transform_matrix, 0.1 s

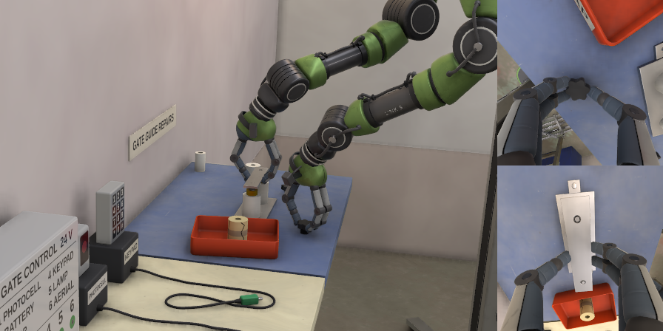R 465 10 89, -4 -4 -100, -100 0 4, 25, tips 0 -21 144, 12 21 146, -12 21 145. L 336 116 27, 0 0 -100, 84 -54 0, 24, tips 0 19 143, 12 -22 146, -12 -21 146. Base. Camera 161 1812 633, 17 -95 -27, -98 -19 4
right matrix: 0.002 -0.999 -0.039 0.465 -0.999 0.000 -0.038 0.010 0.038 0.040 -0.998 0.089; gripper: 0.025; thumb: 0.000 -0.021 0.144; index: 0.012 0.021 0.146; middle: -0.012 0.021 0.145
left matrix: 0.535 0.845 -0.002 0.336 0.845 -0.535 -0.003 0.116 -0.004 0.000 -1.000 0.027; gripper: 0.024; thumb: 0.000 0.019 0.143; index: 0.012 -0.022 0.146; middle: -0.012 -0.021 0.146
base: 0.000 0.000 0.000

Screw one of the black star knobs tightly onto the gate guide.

right matrix: 0.002 -0.999 -0.040 0.464 -0.999 0.000 -0.038 0.010 0.038 0.040 -0.998 0.083; gripper: 0.010; thumb: 0.000 0.010 0.129; index: 0.012 -0.004 0.135; middle: -0.012 -0.004 0.135
left gripper: 0.010; thumb: 0.000 -0.009 0.129; index: 0.012 0.005 0.135; middle: -0.012 0.004 0.136
